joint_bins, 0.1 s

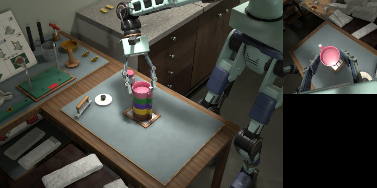R joints -8 77 -60 93 -83 -92 -150, 550 -117 153, 23 56 -80, 92 -39 0, 80. Torso joints 398. Base. Camera 1164 635 955, -48 -59 -65, -78 63 0

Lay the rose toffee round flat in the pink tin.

130 127 127 128 126 126 127 148 128 128 128 128
